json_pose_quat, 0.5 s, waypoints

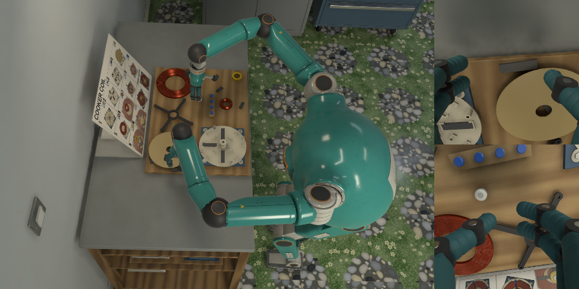R 552 -257 125, -1 1 -100, 1 100 1, 20, tips 0 -19 145, 12 18 146, -12 18 147. L 556 66 87, 1 0 -100, 100 1 1, 77, tips 0 48 146, 12 -46 147, -12 -46 147. Base. Camera 383 821 1552, 3 -51 -86, -99 -14 4
{"right": {"position": [0.552, -0.257, 0.125], "rotation": [0.003, -0.004, -1.000, -0.005], "gripper": 0.020, "thumb": [0.000, -0.019, 0.145], "index": [0.012, 0.018, 0.146], "middle": [-0.012, 0.018, 0.147]}, "left": {"position": [0.556, 0.066, 0.087], "rotation": [0.002, 0.703, 0.711, 0.005], "gripper": 0.077, "thumb": [0.000, 0.048, 0.146], "index": [0.012, -0.046, 0.147], "middle": [-0.012, -0.046, 0.147]}, "base": [0.000, 0.000, 0.000]}

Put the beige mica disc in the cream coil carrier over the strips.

{"right": {"gripper": 0.021, "thumb": [0.000, -0.020, 0.145]}, "left": {"position": [0.583, -0.038, 0.064], "rotation": [0.007, 0.662, 0.749, 0.006], "index": [0.012, -0.047, 0.147], "middle": [-0.012, -0.047, 0.147]}}
